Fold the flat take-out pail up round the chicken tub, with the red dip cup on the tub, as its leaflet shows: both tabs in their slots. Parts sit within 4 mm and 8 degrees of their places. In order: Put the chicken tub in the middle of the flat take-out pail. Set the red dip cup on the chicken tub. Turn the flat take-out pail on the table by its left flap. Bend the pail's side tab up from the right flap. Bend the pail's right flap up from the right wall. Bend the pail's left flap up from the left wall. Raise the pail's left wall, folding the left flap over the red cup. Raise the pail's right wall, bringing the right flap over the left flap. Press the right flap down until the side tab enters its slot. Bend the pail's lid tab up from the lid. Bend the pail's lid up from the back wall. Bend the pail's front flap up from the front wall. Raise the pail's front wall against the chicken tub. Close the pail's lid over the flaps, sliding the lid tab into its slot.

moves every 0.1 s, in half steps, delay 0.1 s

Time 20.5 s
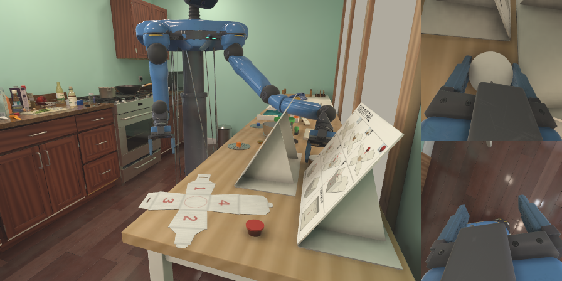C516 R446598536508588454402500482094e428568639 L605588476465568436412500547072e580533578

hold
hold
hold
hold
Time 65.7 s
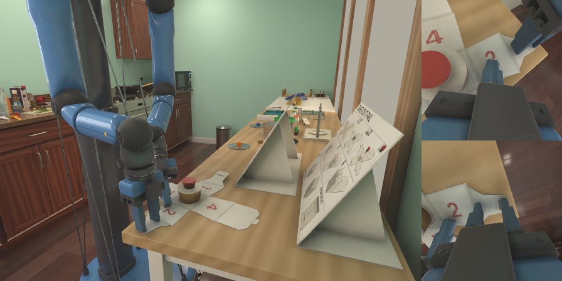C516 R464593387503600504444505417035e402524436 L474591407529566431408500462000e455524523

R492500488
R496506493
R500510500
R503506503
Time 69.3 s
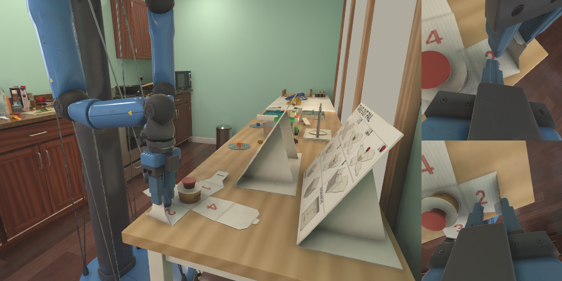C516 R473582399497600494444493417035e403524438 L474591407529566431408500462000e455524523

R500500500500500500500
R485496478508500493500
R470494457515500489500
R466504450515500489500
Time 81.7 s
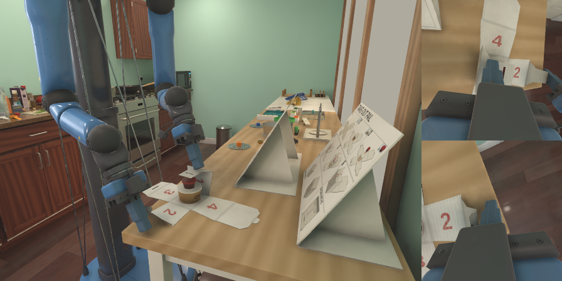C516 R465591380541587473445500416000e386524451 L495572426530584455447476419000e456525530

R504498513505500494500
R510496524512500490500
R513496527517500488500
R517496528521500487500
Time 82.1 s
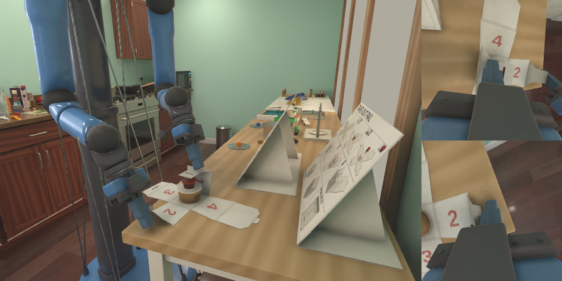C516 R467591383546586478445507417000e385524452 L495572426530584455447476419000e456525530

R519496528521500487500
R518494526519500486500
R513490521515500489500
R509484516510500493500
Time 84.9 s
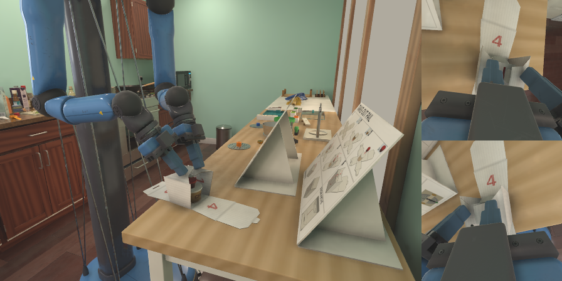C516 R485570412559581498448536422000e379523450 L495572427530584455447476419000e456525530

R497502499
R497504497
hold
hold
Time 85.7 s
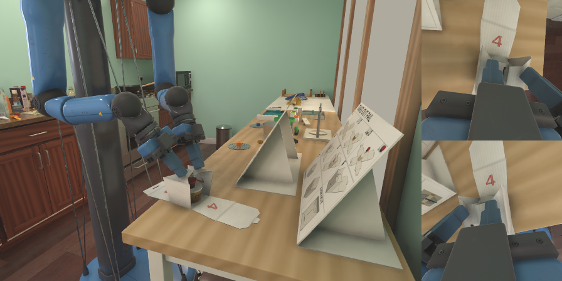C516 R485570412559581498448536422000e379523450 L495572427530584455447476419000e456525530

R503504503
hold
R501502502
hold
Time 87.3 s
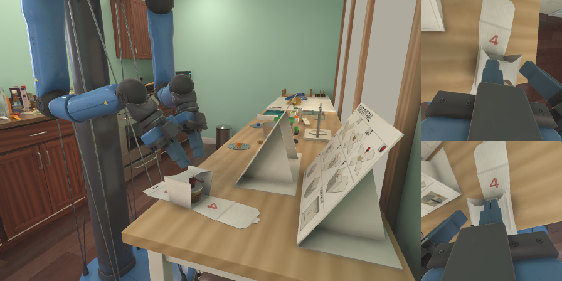C516 R489563411553585498446532422008e384524447 L497563428521586454446471421000e456525530

R595500456500496534527 L547474498497516539500
R591498457500494534500 L546472498497514539500
R588494460499494532514 L540470502499514538500
R582492462499496532500 L535468504499514538500
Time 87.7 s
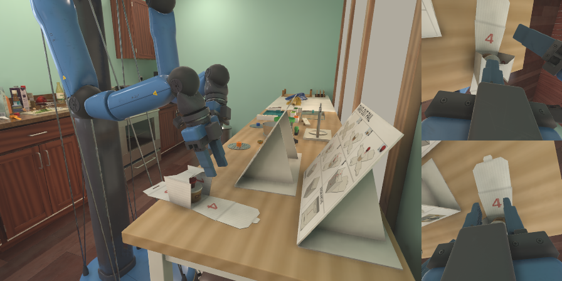C516 R511563401530595500443518420049e416522433 L507557428490587452449454427000e464524520

R579490463499496530515 L533468505498514534500
R570492468499496525500 L524480503498508521500
R557494474500496521500 L508494500500502508500
R549496476500498519500
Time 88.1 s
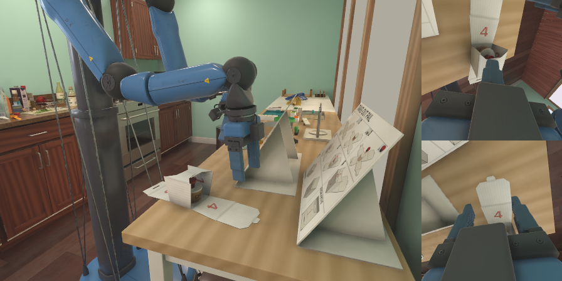C516 R528562393509600500443505418070e445507422 L513551429468582452454443432000e476520512

R536496482500498513500
R517496493 L498498501
R500498500498500501500
R498500501
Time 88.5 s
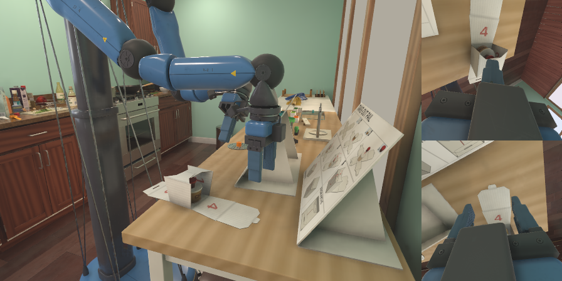C516 R534561390501600500444501417070e459494418 L513551429468582453454443432000e476520511

R498502501500500500500
R500500500
R500502500 L500504500
R500514500e500514500 L500514500e500514500
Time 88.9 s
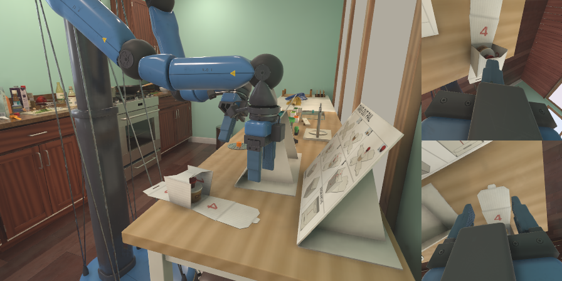C516 R534561390500600500444500417070e459494418 L513551429468582453454443432000e476520511

R500530500e500532500 L498528501e500532500
R500542500e500540500 L500542500e500542500
R500550500e502538499 L500550500e499542503
R500548500e502538499 L500548500e499540503
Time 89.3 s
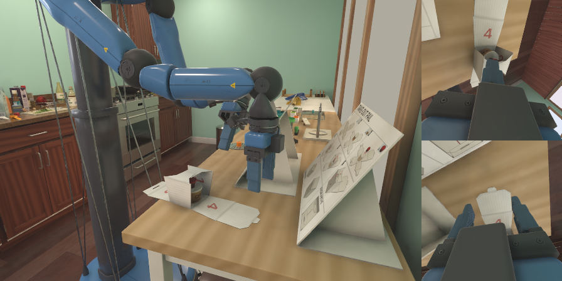C516 R534569390500600500444500417070e459500418 L513559429468582453454443432000e476526511

R500538500e500540500 L500540500e500540500
R500538500e500540500 L500538500e500540500
R498540501e500540500 L500538500e500540500
R498536501e500540500 L498536501e500540500
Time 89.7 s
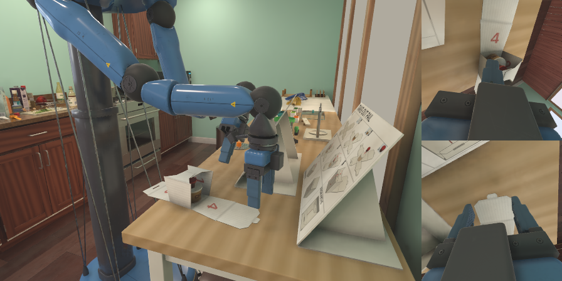C516 R534579390500600500444500417070e460508418 L513569429468582453454443432000e476535511

R500528500e498542501 L500528500e502538499
R500514500e498528501 L500514500e502526499
hold
hold
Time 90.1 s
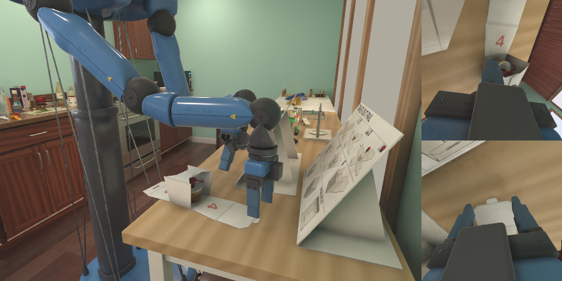C516 R534584390500600500444500417070e459517418 L513574429468582453454443432000e476543511

hold
hold
R500524500500500500497
R501546502
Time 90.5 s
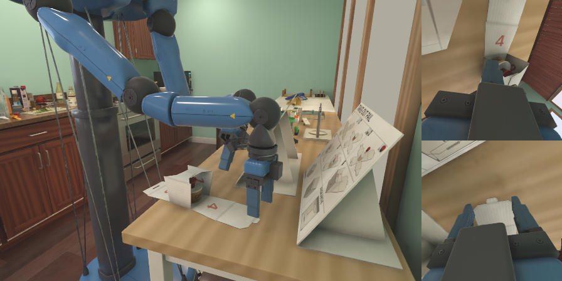C516 R534584390501600500444500417070e459516418 L513574429468582453454443432000e476543511

R501542502
R503530501500500500497
R500520500
R498512501500500500497
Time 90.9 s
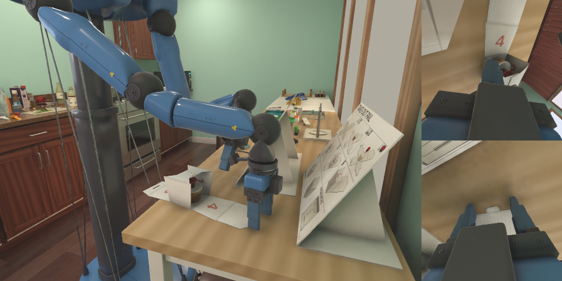C516 R534593390500600500444500417064e462513417 L513574429468582453454443432000e476543511

R500506500
R500504500500500500497
hold
R500504500500500500497
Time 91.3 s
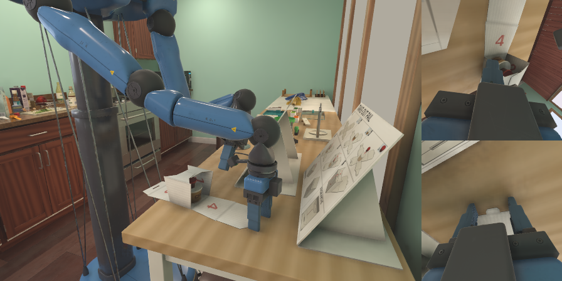C516 R534594390500600500444500417058e463512417 L513574429468582453454443432000e476543511

hold
R498504501500500500497
hold
R498504501500500500497
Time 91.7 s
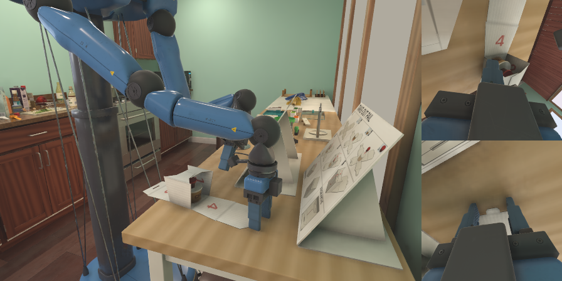C516 R534594390500600500444500417052e462512417 L513574429468582453454443432000e476543511

hold
R498504501500500500497
hold
R500504500500500500497
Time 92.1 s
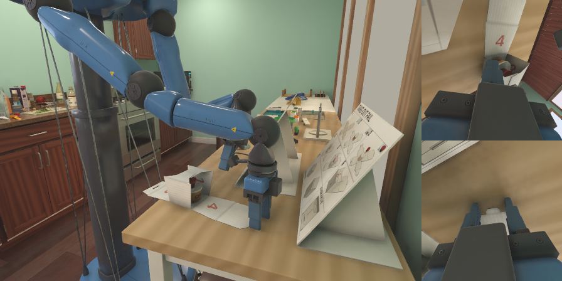C516 R534594390500600500444500417046e462513417 L513574429468582453454443432000e476543511

hold
R500504500500500500497
hold
R500504500500500500497
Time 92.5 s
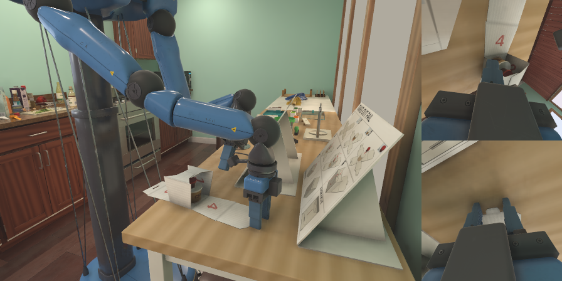C516 R534594390500600500444500417040e462513417 L513574429468582453454443432000e476543511

hold
R500504500500500500497
hold
R500504500500500500497
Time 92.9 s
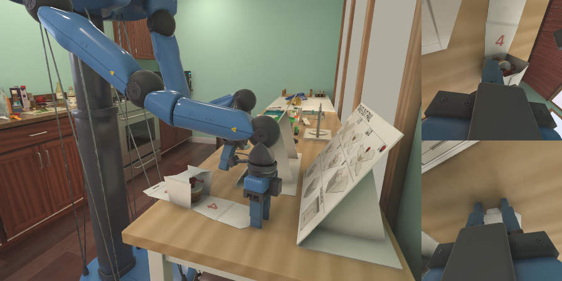C516 R534594390500600500444500417034e462512417 L513574429468582453454443432000e476543511

hold
R500504500500500500497
hold
R500504500500500500497
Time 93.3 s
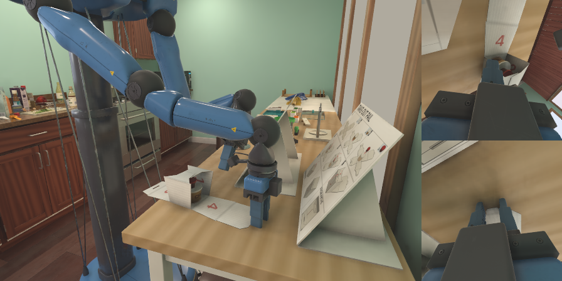C516 R534594390500600500444500417028e462512417 L513574429468582453454443432000e476543511

hold
R500504500500500500497
hold
hold
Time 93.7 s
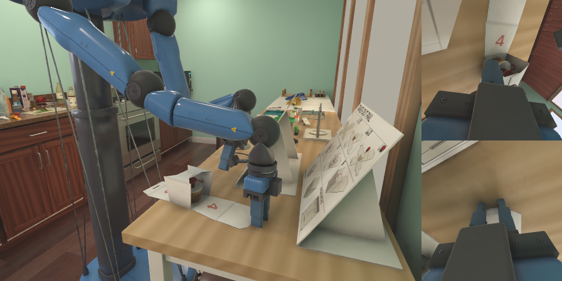C516 R534594390500600500444500417025e462513417 L513574429468582453454443432000e476543511

hold
R502502499493500490490
R502500499485500479490
R498498501484500474490
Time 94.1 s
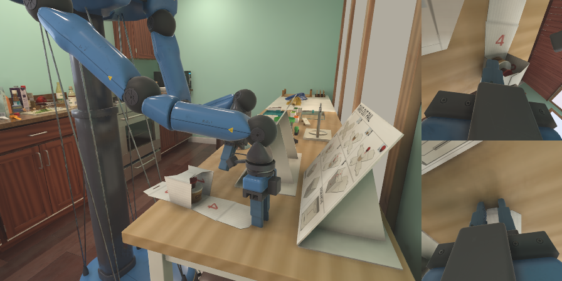C516 R534594390505600496444500417024e460516418 L513574429468582453454443432000e476543511

R498498501480500470500
R498498501478500469500
R499496503480500469500
R498496501480500470500
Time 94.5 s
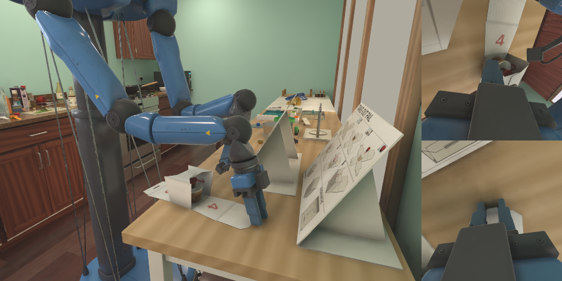C516 R534593390527594482444500417024e444531425 L513574429468582453454443432000e476543511

R498496501479498471500
R499496503478500469500
R497496503480500469500
R497496503484500476518
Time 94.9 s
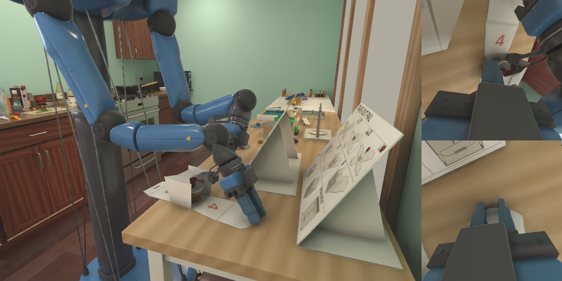C516 R534592391548581467444500417024e430540431 L513574429468582453454443432000e476543511

hold
hold
hold
hold
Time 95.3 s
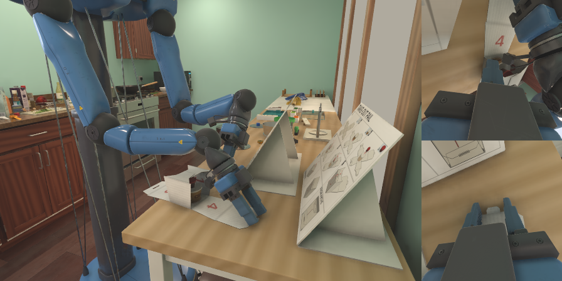C516 R533592391554576463444500417042e425542434 L513574429468582453454443432000e476543511

hold
R496492501499494503500
R493480504500486506500
R494480506500474513497
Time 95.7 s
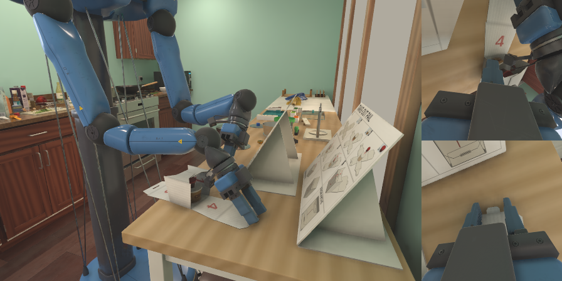C516 R533590391554576465447499415042e425542434 L513574429468582453454443432000e476543511

R500492506496460522500
R501502504496450526500
R499506504498448528500
R499504504498448528500
